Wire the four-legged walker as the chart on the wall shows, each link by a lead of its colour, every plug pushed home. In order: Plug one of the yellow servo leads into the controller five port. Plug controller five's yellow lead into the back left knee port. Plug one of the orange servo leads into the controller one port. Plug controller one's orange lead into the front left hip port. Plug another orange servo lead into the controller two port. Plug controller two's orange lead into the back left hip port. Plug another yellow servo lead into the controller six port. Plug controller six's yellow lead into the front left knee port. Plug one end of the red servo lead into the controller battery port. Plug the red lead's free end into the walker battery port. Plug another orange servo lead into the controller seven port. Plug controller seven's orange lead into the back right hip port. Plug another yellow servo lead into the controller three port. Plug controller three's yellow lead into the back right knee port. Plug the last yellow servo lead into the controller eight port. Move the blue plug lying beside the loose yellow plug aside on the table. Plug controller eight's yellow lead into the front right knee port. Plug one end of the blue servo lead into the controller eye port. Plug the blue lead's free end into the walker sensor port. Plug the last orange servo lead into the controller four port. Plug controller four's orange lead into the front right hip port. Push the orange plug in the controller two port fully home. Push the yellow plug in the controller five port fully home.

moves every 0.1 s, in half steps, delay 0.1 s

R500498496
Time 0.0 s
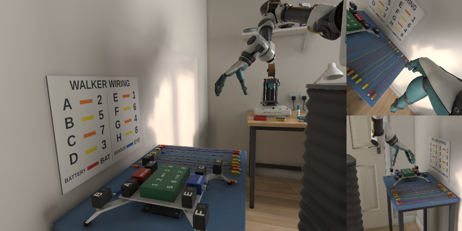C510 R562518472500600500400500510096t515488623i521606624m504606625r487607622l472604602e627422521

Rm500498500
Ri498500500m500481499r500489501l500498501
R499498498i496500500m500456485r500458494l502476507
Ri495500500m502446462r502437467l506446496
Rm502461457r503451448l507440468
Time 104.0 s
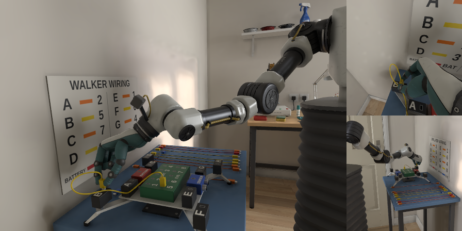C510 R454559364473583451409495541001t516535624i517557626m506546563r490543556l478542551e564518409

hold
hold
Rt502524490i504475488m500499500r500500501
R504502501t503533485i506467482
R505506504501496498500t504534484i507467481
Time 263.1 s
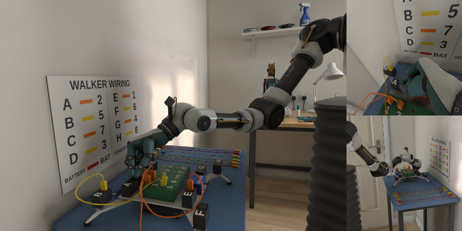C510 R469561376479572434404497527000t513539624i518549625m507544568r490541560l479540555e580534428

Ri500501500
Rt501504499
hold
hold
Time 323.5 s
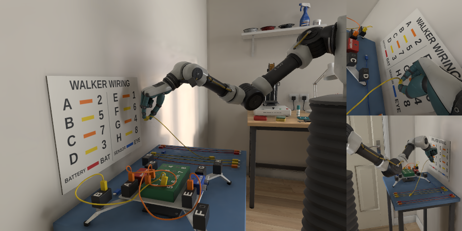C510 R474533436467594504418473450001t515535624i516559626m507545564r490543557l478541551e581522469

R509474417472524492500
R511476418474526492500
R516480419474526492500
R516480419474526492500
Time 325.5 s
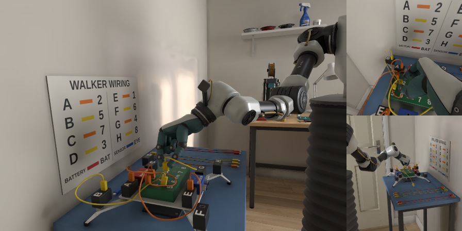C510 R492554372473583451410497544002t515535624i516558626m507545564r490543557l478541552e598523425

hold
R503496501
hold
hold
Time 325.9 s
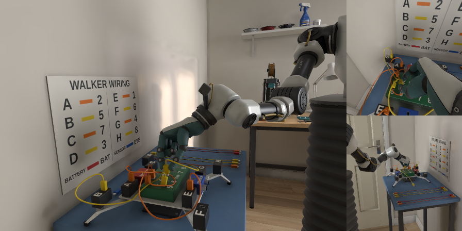C510 R492554372473583451410497544002t515535624i516558626m507545564r490543557l478541552e598523425

hold
hold
R503496501
hold
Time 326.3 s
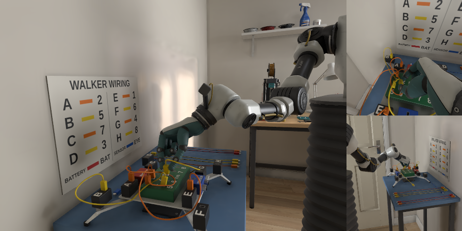C510 R492554372473583451410497544002t515535624i516558626m507545564r490543557l478541552e598523425

hold
hold
hold
R501506502500498500500
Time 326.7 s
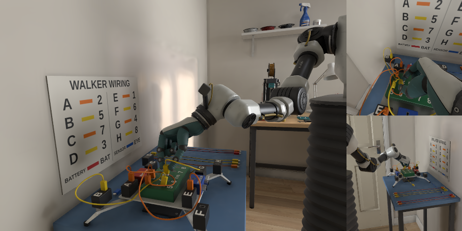C510 R492554372473583451410497544002t515535624i516558626m507545564r490543557l478541552e598523425

R501516502500496500500
R501520502500496500500
R503514501
R504506505
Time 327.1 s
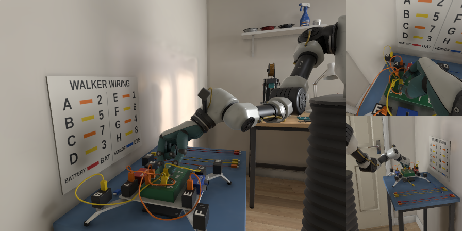C510 R492558373474583450409497542002t515535624i516558626m507545564r490543557l478541552e597523426

R506502506
Rt502509498
Rt502510497i502490496r500500499l501500499
Rt502512497i502488496m500500499
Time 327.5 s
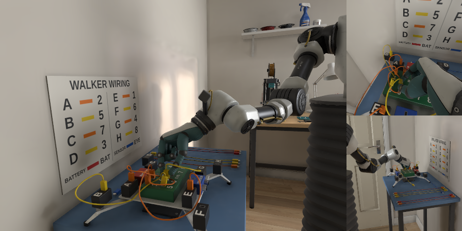C510 R492558373474583450409497542002t516535624i516558626m507545564r490543557l478541552e598524426

Rt501514496i502487495
Rt500515495i502485495r500500499
Rt501516494i503483494l500501500
Rt502526489i505474488
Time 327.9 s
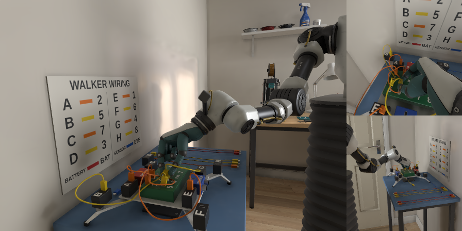C510 R492559373474583450409497542001t516535625i516558626m507545563r490543557l479541551e598524426

Rt503533484i507467482
R504500501501494502500i507466481
R505504503502484506500t503533483
R505510503502480506500
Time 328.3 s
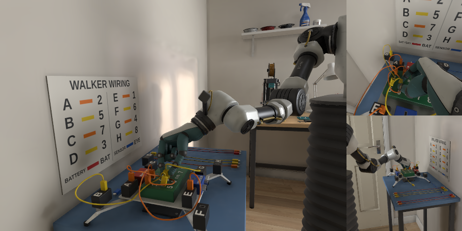C510 R492559373474583450409496540000t516536624i516558626m507545563r490543556l478542551e598524427

R504514501501484502500t503533484
R504516499502488499500
R504520499501492497500
R506522498501494497500
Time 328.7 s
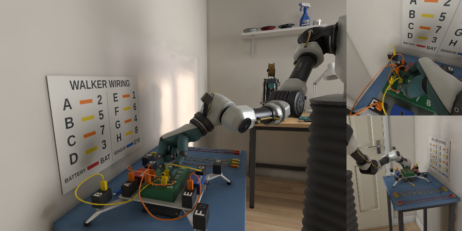C510 R492559374477582447405493530000t517537624i516558626m507545563r490543556l478542551e598526429

R506524500
R506524500
hold
hold
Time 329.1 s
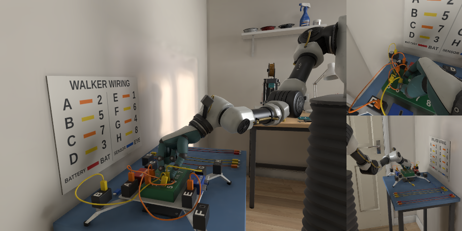C510 R492561374479582447404493528000t518537624i516558626m507545563r490543556l478542551e597526430

R506508498t500524490i504475488
R504500499t500507498i501492498
R504498499t500499500i499501500
R504496499t500497500i499503500
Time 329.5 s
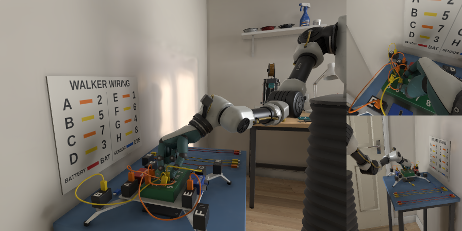C510 R492561374479582447404494528001t518536624i517559626m507545563r490543556l478542551e597526430

R505488503t500495499i499505499m500500501r500500501
R503472510503498501500t498494500i499504499m500499505r500498504l500500503
R500458527515496499500t498496500m500499504r500499503l501498505
R499454542528494497500t498499500i500501500m499499507r500497504l501497504
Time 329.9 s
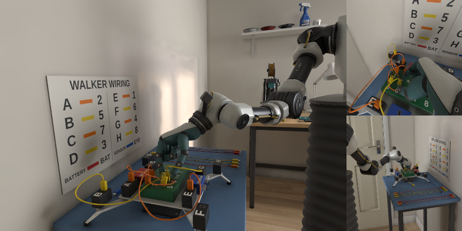C510 R492557376481585450404493526009t516530624i515564625m507544567r490541559l478541554e597527431

R497462549536492495500i500499500r500498504l500498504
R497476547538492494500m499500505l500499504
R498488547540492493500m500500502r500500502l500500502
R500492544538492494500m500500502r500500502l501500502
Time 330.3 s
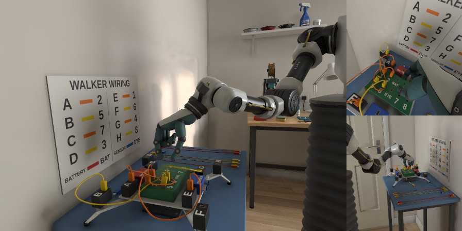C510 R492553386485594469402491520008t515530624i515564625m506543572r490539563l478539559e595525431

R501496542538492494500
R501498542538492494500l500500501
R503500541540492493500m500501501r500501501
R505504541538492494500
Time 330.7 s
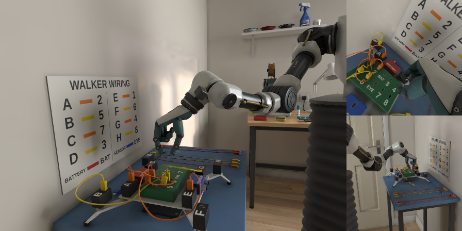C510 R491553396491599495401492512008t515530624i515564625m506543574r490539565l479539560e592521431

R507506540539492496500
R509508541539490496500
R517514539539490496500
R523516537539490496500
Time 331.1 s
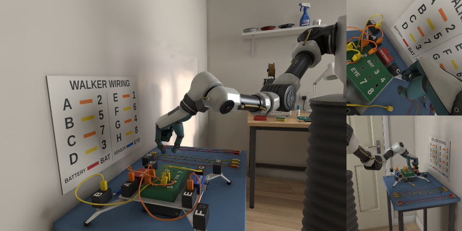C510 R493555405494598521400493503009t515530624i515563625m506544574r490540566l478539560e591520430

R534522533538490494500
R540526527536490495500
R548538518537490496500
R548544512537492496500
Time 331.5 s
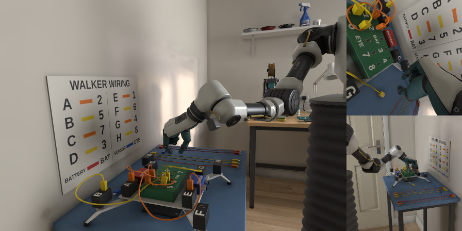C510 R500561413495588548400497494009t515530624i515563625m506544574r490540566l478539560e596526430

R537544505526494496500
R521534501512498498500
R508518499
hold
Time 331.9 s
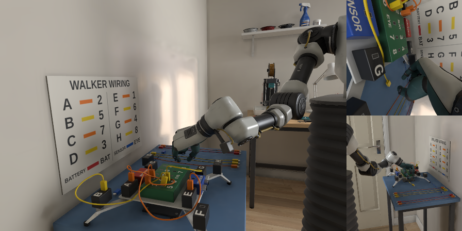C510 R505568414495582558400500491009t515530624i515563625m506544574r490540566l478539560e600528430

R502496499500500500500
hold
hold
R502524508498500501500
R501550515496500499500
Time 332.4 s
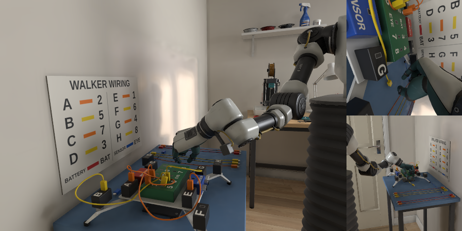C510 R505570414495582557400500491009t515530624i515563625m506544574r490540566l478539560e600528430

R501558516
R499540511
R502528506
R501518504
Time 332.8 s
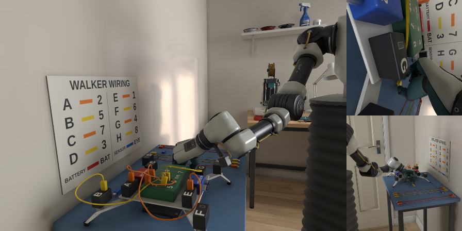C510 R505580416496583556400501492009t515530624i515563625m506544574r490540566l478539560e599529432

hold
R503500501
Rt500502500i500498500
Rt501506499i501494499m500500498r500500498l500500498
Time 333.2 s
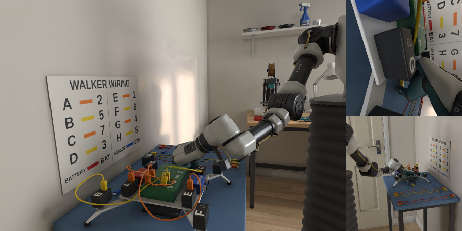C510 R504581416495583556400500491008t515530624i515563625m506544574r490540566l478539560e599529432

Rt501509498i501491498m500500497r500500497l501500497
Rt501512497i502487496m500500497r500500497
Rt501512496i502487495m500500497r500500497l501501497
Rm500500497r500500497
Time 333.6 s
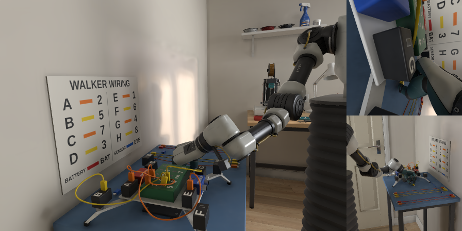C510 R504581417495583556400500491001t515535623i516559625m506544571r490540563l479539557e599529432

Rm500500497r500500497l500500498
Rm500500497r500500497l500500498
Rt501511497i502488496m500500497l500500498
Rm500500497r500501498l500501498
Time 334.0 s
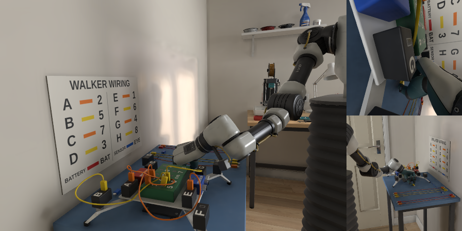C510 R504581417495583556400500492001t515536623i516558624m506544567r490540559l479540554e599529432

hold
R504486499t501512496i502487496m500500497r499501498l500501498
R501470497498502501500
R494436489492502502500t501510497i502489496m500501498r500501499l500501499
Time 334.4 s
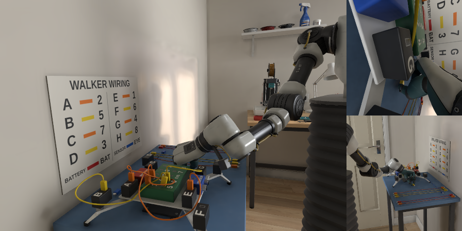C510 R504580417495583556400500492001t515535623i516558625m507544564r490541557l478541552e599529432

R487412481486500502500t501505499i501494498r500502499l500501499
R480394471478496505500t501504499i501495498r500502500
R474392466473494507500m500500501l500500501
R471396463469492508500i501496499r500500501
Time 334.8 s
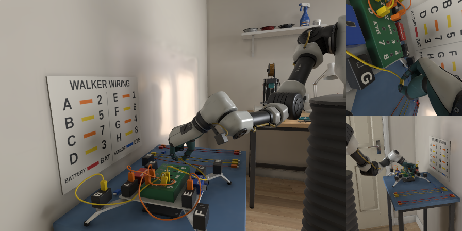C510 R500561411492590544401495490002t515534624i516558625m507545563r490543556l478542551e597527431

R471402463467490509500
R471410463466488511500
R473416463466486511500
R474420464466486513500
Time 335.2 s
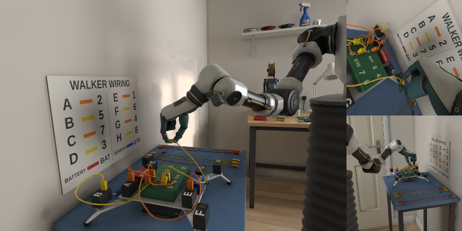C510 R494545404484596524402487485002t515535624i516559625m507545564r490543557l478542552e594524431

R475424462465488514500
R474424458465490516500
R473424456465490516500
R472422452465492516500
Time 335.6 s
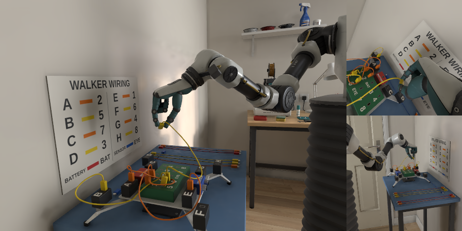C510 R488531395474596499405474482002t515535624i516559625m507545564r490543557l478542552e591521432

R469418449465494516500t501506498i500494498m500500501
R468418441465498514500t501505499
R469418437466502513500t501506498
R471422432470506510500t501505499
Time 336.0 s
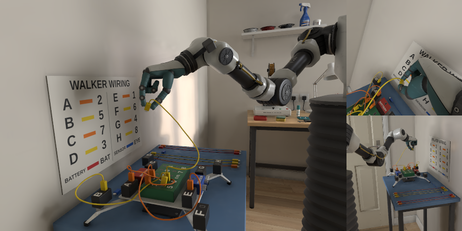C510 R479513381464589473409460489002t516535624i516559625m507545564r490543557l478542552e586512428

R474424428475508506500t501507498i501493498m500500499
R478432427478512503500t501505499i501495499l501500499
R488444430483514499500t501507498i501493498r500500499
R506466429484514495500t501509497i501491497
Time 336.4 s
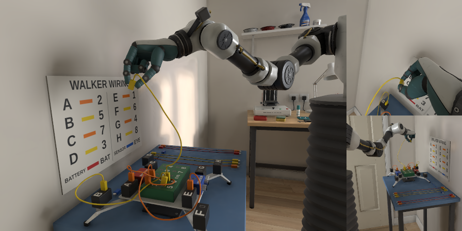C510 R474501368460584463410457500002t516535624i516559625m507545563r490543557l478542551e583501421

R525488429485514492500t501510497i502490497
R548528442487518487500t500505499i501495499
R563556456488520483500
R570578471489522478500i500494498r500500501l500500501
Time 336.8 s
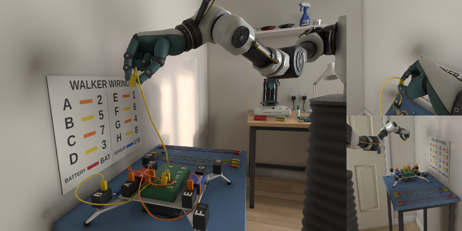C510 R482504354462583459407466517002t515535624i516559626m507545563r490543556l478542551e588495412

R568580476489520478500m500500501
R567586478488518477500t501507498i501493498
R563590479488516477500
R559590481489516478500
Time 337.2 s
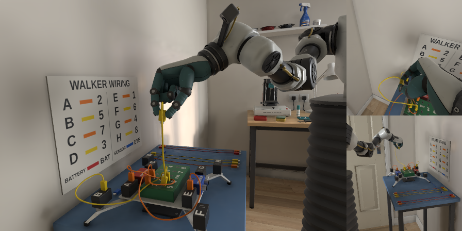C510 R494520350469585457406481530002t515535624i516559625m507545564r490543557l478542552e594502410

R558592479489514480500
R555594480489510485500
R549594482488508489500
R539588485490506495500
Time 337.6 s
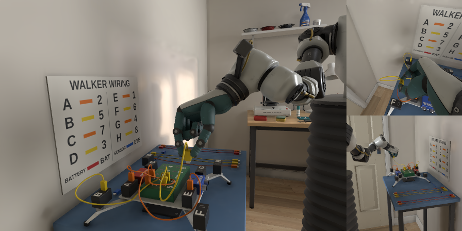C510 R506541345476584452408496540002t515535624i516559625m507545564r490543557l478542552e603511409

R530574488493502498500
R517550494496500499500
R510530497
R504512499
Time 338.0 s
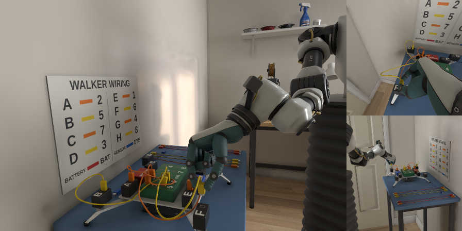C510 R509553343476583449409499541002t515535624i516559625m507545564r490543557l478542552e605514410

hold
hold
hold
R503502501501500504500
R503508501
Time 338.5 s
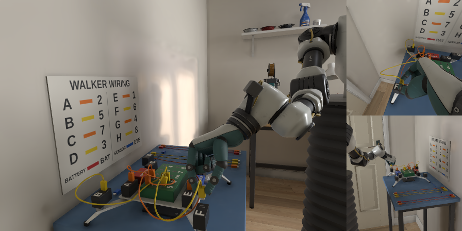C510 R509554343476583449409499541002t515535624i516559625m507545564r490543557l478542552e605515410

R503514501504498505500
R502510499504498505500
R504510501
R504508501
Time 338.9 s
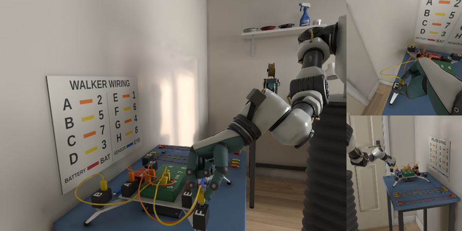C510 R509557343474583451408495540002t515535624i516559625m507545564r490543557l478542552e605515410

R504506505
R504502507
hold
R505500503t499508498i501491497
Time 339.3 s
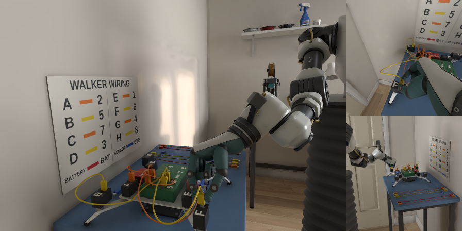C510 R510559344474583450408495540002t516535624i516559625m507545564r490543557l478542552e606516411

Rt500509497i502490496m500500499r500500499
Rt500511497i502488496l500500499
Rt500513496i502487496
Rt500514495i502486495
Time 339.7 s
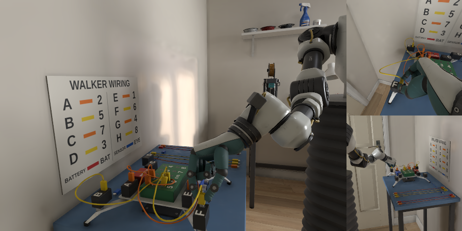C510 R510559344474583450408495540001t516535624i516558625m507545563r490543556l478542551e606516411

Rt500515495i502485494
Rt502524490i504476489
Rt503532485i506469484
R504502501501496502500t503533484i506468483
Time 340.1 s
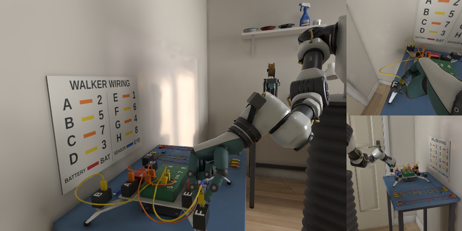C510 R510559344474583450408495540000t516536624i517557625m507545563r490543556l478542551e606516411

R504504501501492502500
R504510501501490502500i506468482
R504514501500490500500
R504518501500490500500
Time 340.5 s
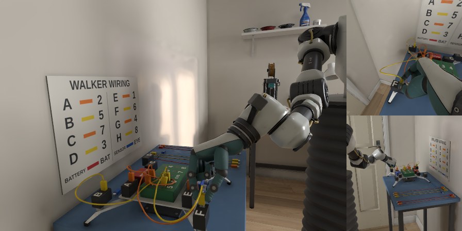C510 R510559344475582449406493534000t516537624i516558625m507545563r490543556l478542551e606518412

R504522501502492499500
R505524503501494497500
R507526502
R507526502503498497500
